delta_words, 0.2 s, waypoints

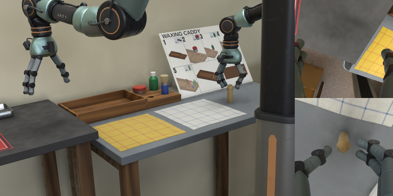R 307 435 1582, 0 100 0, -76 0 65, 41, tips 0 -30 145, 12 28 147, -12 28 146. L -321 304 1223, 0 100 0, 60 0 80, 126, tips 0 75 145, 12 -74 147, -12 -74 147. Base. Camera 510, -2 29 96, 100 5 0

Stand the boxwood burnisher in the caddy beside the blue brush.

R down 20 near 1 tipaway 0 close 15t500507498i500494498m500495499 L right 0 B500500500
